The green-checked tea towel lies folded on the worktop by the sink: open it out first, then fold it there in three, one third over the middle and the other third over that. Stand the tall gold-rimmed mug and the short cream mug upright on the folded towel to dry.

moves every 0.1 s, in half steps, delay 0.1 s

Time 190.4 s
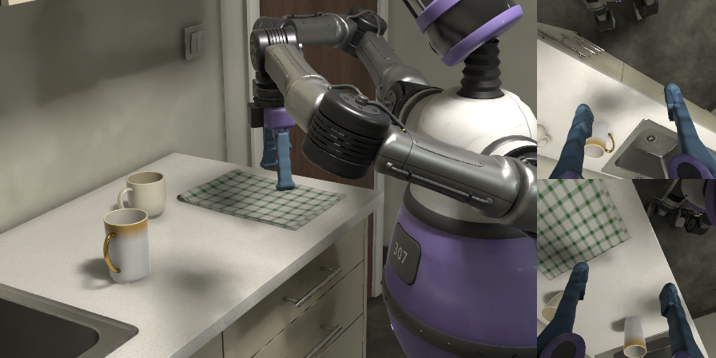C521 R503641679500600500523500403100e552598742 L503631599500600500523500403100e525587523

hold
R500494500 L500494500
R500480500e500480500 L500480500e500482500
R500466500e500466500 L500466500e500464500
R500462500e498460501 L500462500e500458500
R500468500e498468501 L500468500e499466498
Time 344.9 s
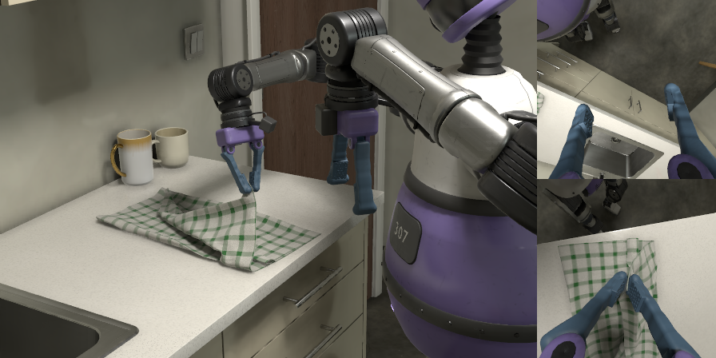C521 R492660660515593468414496448001e531612737 L527612528500600500523500403100e570583465

R581538540492522490500
R574544535492518490500
R562548530493516492500
R553550526496514493500e565492510
R545550519497510495500
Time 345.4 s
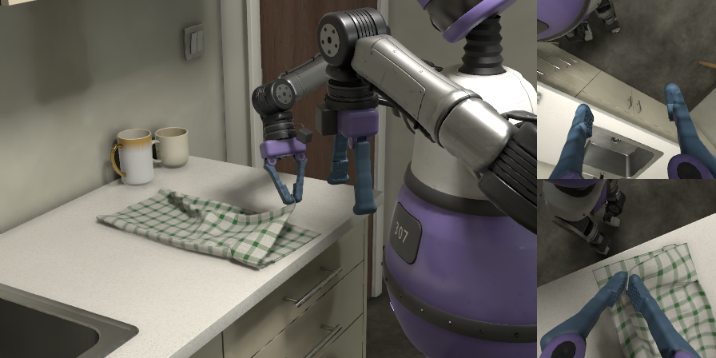C521 R512672669516590459406501465001e559608746 L527612528500600500523500403100e570583465

R533548514498508496500
R525546509498506496500
R518542504
R510534501
R506526499500502500500
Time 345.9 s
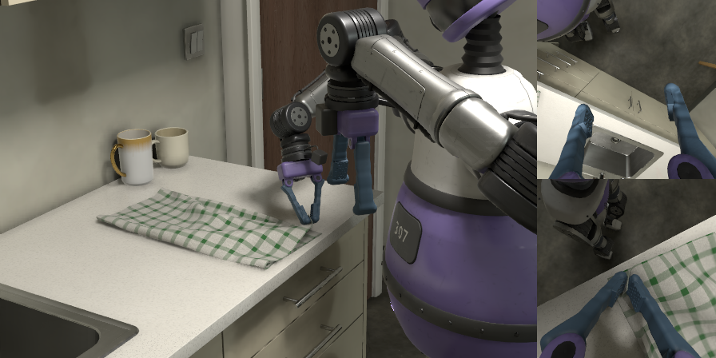C521 R520684672516588456405503470001e566606747 L527612528500600500523500403100e570583465

R502514499
hold
R500500500
hold
hold
hold
R500500500500500500538
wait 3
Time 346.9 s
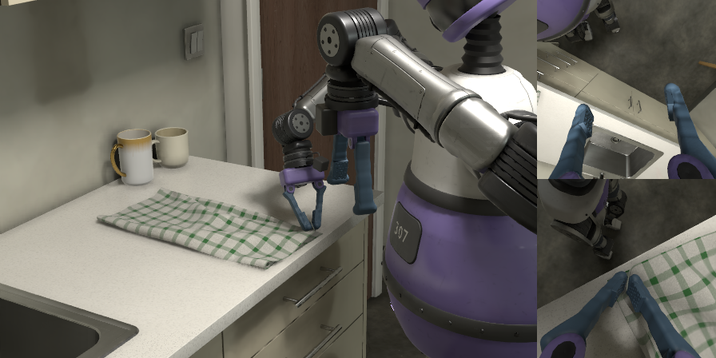C521 R520687672516588456404503471003e565606747 L527612528500600500523500403100e570583465

hold
hold
R501500502
R515500507502498495500
R534500513505496488500
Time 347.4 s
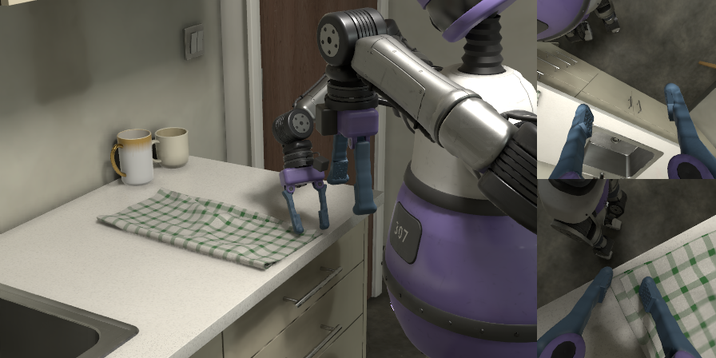C521 R521687672516588456404503471039e566606747 L527612528500600500523500403100e570583465

R542498518510492481500
R544494522512488475500
R534484525510486476500
R523472526505484484500
R509458525502484495500
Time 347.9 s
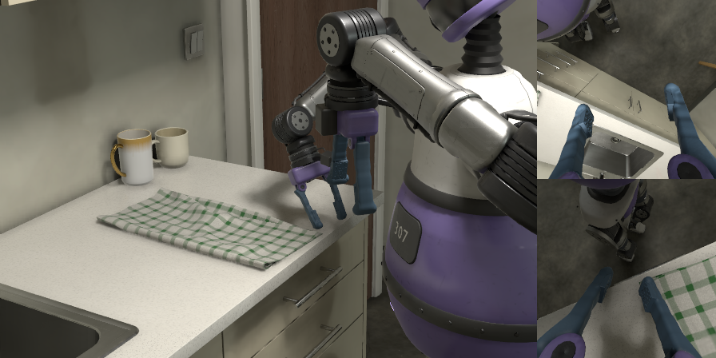C521 R531684678536587466410523463039e566605747 L527612528500600500523500403100e570583465

R494452522497484504500e526500502
R470460528497476511500e510506501
R449470540500466516500e489510501
R433474548502458520500
R425474550502454524500
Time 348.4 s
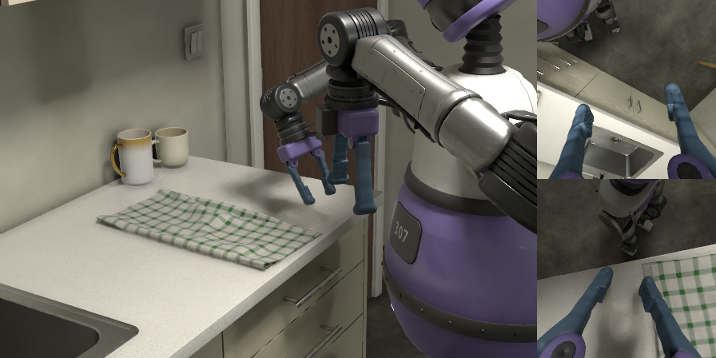C521 R524674687536590474420515442039e568606747 L527612528500600500523500403100e570583465

R424474553502452524500
R424472553502452524500
R419472556500452525500
R415472558500452525500
R415472560503452526500
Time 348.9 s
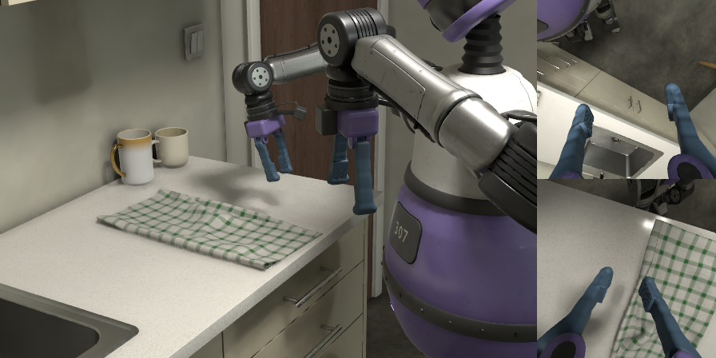C521 R502666702523597488452500412039e561608746 L527612528500600500523500403100e570583465

R413476561503452526500
R414480559504452520500
R415484558507450517500
R419488556510448515500
R423490556512448514500
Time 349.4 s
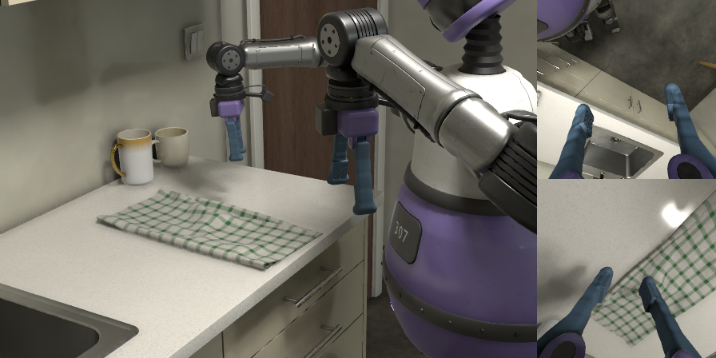C521 R479660718507600498497498400039e552609745 L527612528500600500523500403100e570583465

R420492558514450513500
R415494560514450513500
R413496561513448511500
R411494562514448513500
R408494562514448513500
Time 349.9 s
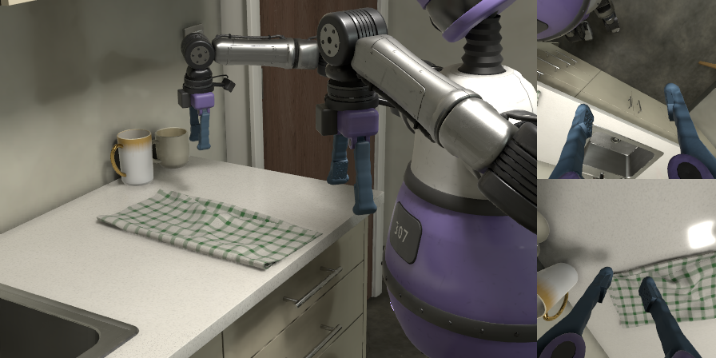C521 R457658735495599510543511411039e540611741 L527612528500600500523500403100e570583465

R408494562514448513500e449498478
R412494560514450513500e451496477
R418494559514454513500e451498472
R430496547512462509500
R447496536509470509500
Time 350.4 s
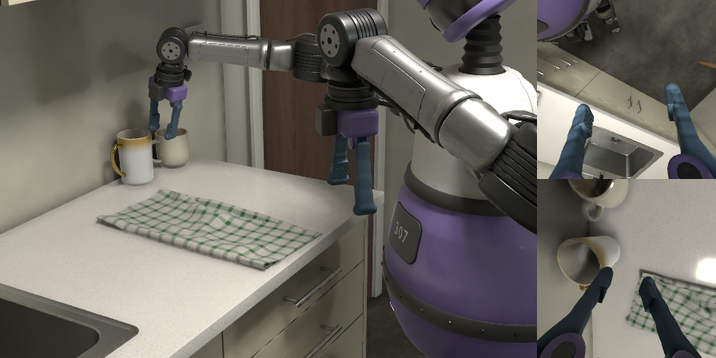C521 R434656751480597515576525440039e526611734 L527612528500600500523500403100e570583465

R470498521506482506500
hold
hold
hold
R490530508
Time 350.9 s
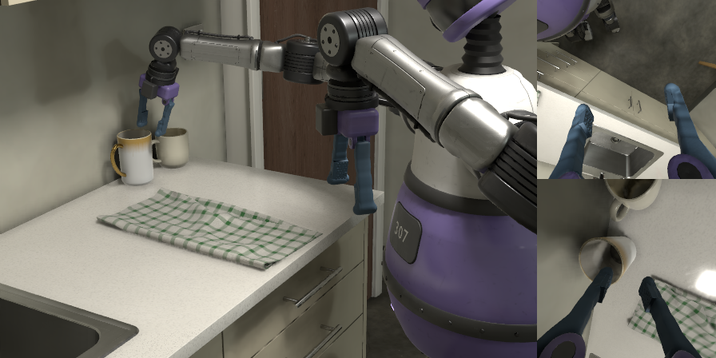C521 R428655754475596515582529450039e520611731 L527612528500600500523500403100e570583465

R483556511
R483560511
R487548509
R494526506
hold
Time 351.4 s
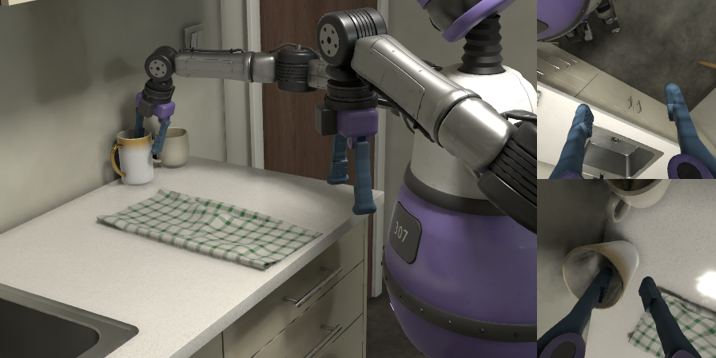C521 R425668757475596515582529450039e516615727 L527612528500600500523500403100e570583465

hold
R500500500500500500460
hold
R500500500
hold
hold
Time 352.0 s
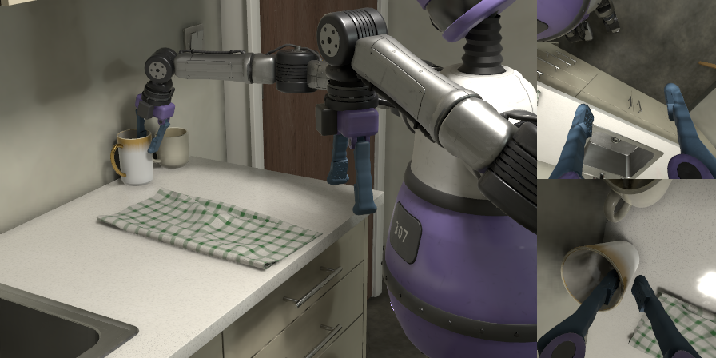C521 R425668757475596515582529450005e516615727 L527612528500600500523500403100e570583465

hold
hold
hold
R503466496
R508438489
R516434462
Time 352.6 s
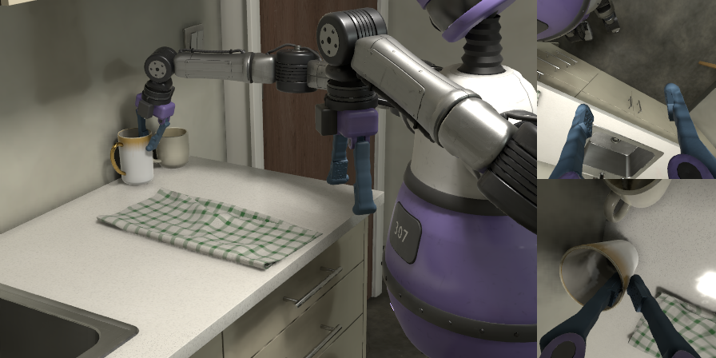C521 R425666757476596515582529450004e516614727 L527612528500600500523500403100e570583465

R523448430
R527470412500498500500
R528490405e531492524
R530500401498498501500
R531500399498498501500
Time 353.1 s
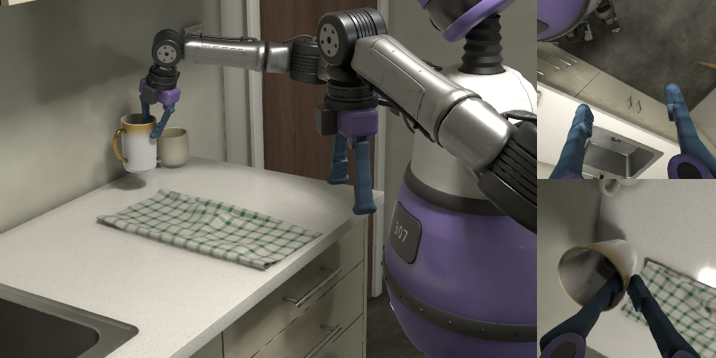C521 R431655739475596516582529451004e524611733 L527612528500600500523500403100e570583465

R529500400500498500500
R529500400500498500500
R529502400499496498500
R528508405
R522526424
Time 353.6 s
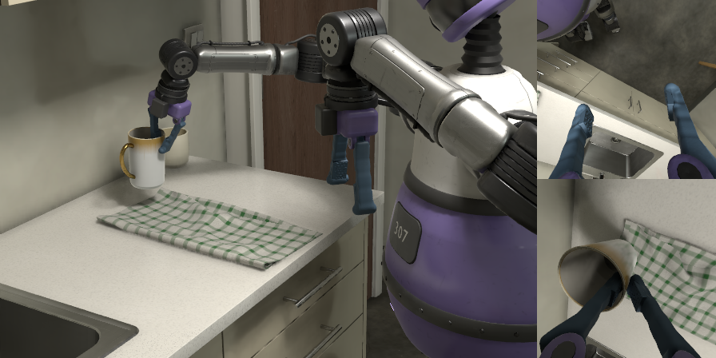C521 R439655712475596515583530452004e526612735 L527612528500600500523500403100e570583465

R516542450498500501500
R507542476
R502532492
R501524497
R499520498
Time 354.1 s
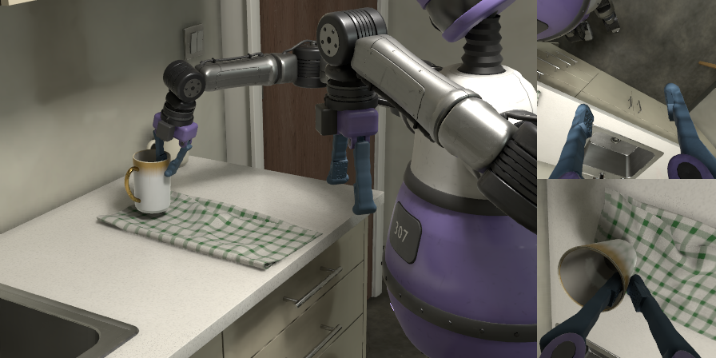C521 R443664700475596514583529452004e525614734 L527612528500600500523500403100e570583465

R500512500
hold
hold
hold
R500498500501500502500
R500500500501500502534
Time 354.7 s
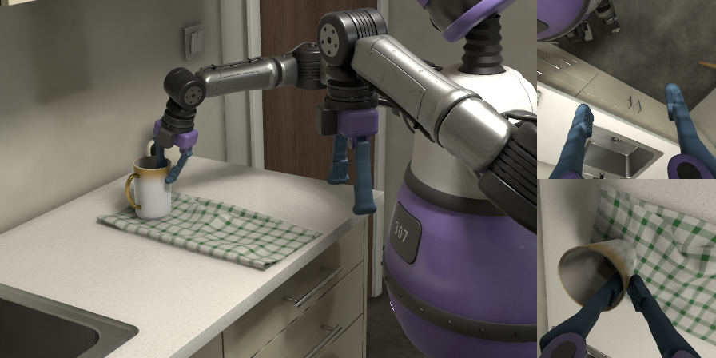C521 R443667700475596514583529453004e525615734 L527612528500600500523500403100e570583465

hold
hold
hold
hold
hold
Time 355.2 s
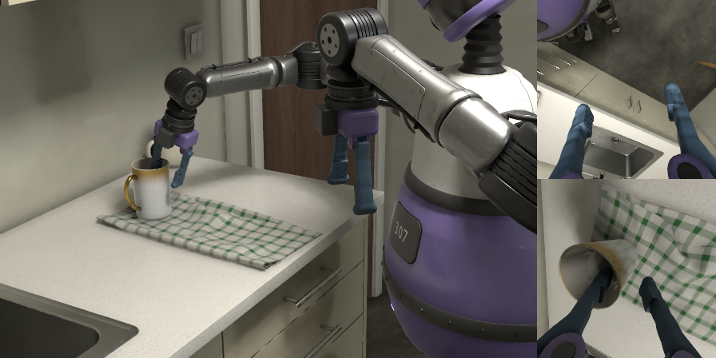C521 R443667700474596514583530453040e525615734 L527612528500600500523500403100e570583465

R502494499
R506466499
R509438504e506480506
R515434531
R519448565499502498500
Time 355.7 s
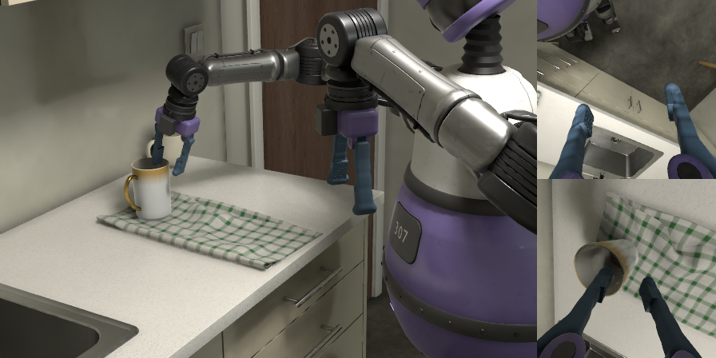C521 R444658701474595514583530453040e526613734 L527612528500600500523500403100e570583465

R520472591499506498500
R517492602500506500500
R515500606500504500500
R513504607500504500500
R508510605502504499500
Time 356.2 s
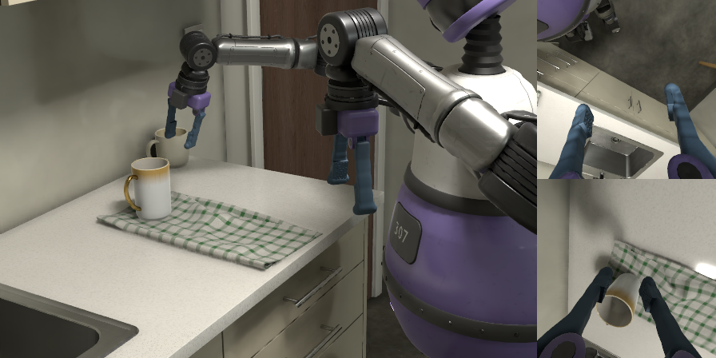C521 R449653726475596515581529449040e538610740 L527612528500600500523500403100e570583465

R499516606502504499500
R493520604501504502500
R491522605501504502500
R491522605
R490524603500504500500
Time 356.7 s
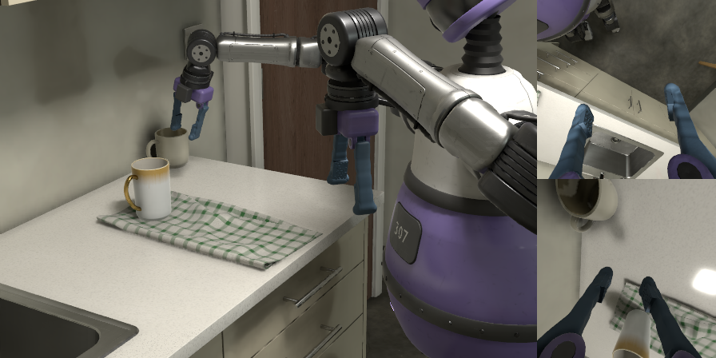C521 R448658756476596516579529447040e542610742 L527612528500600500523500403100e570583465

R490522599
R491520592503502501500
R493518575503502501500
R494512556
R494506531e479496491
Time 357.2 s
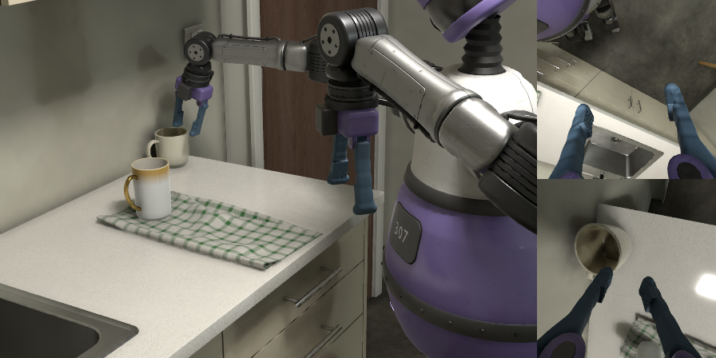C521 R447664780476596516578529445040e534612739 L527612528500600500523500403100e570583465

hold
hold
hold
R495528507500502500500
R490556515
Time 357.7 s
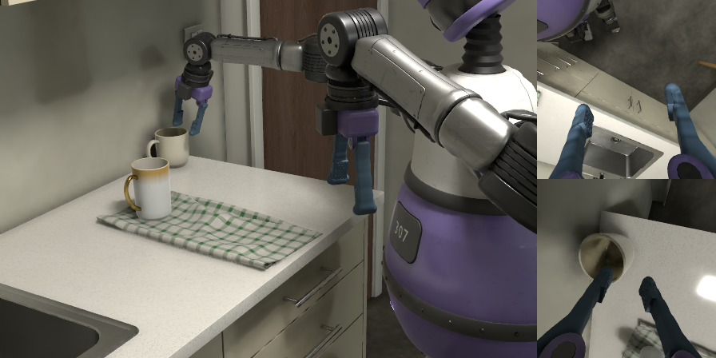C521 R446664782476596517578529445040e531612737 L527612528500600500523500403100e570583465

R488562516
R491548512
R495526507
hold
hold
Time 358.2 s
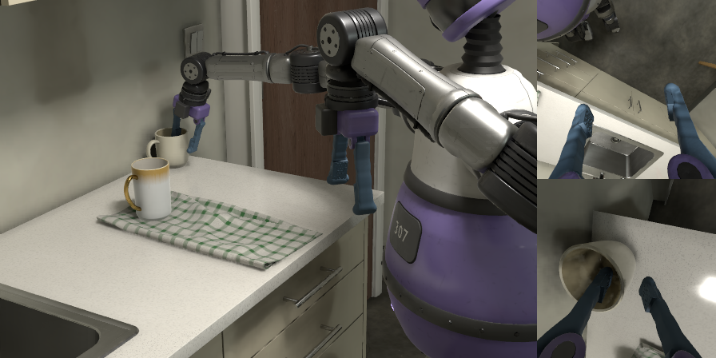C521 R444677786476596517578529444040e524616733 L527612528500600500523500403100e570583465

hold
R500500500500500500460
hold
hold
hold
hold
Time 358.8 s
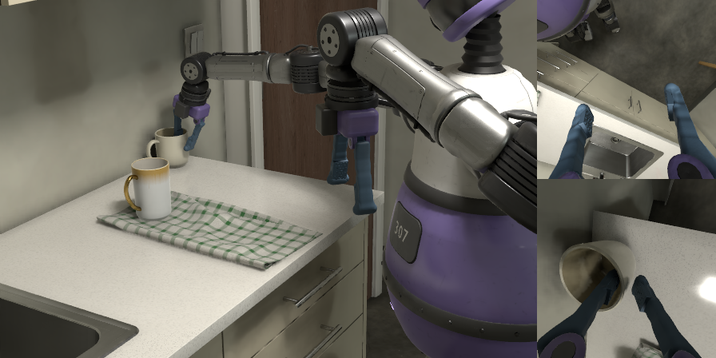C521 R444677786476596517578529444007e524616733 L527612528500600500523500403100e570583465

hold
hold
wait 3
R500496500
R499494498
hold
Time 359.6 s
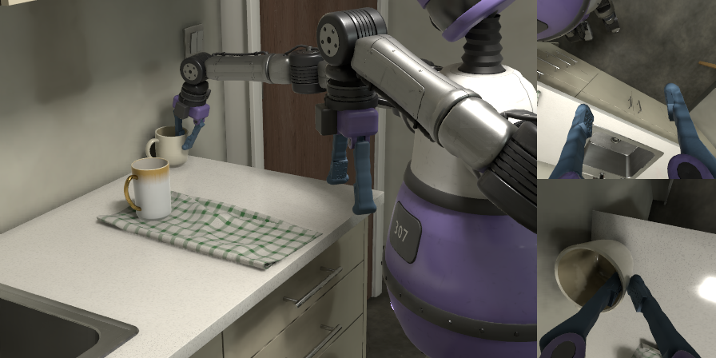C521 R444677786476596517578529444005e524616733 L527612528500600500523500403100e570583465

hold
hold
R505464497
R512434489
R525436466501500502500
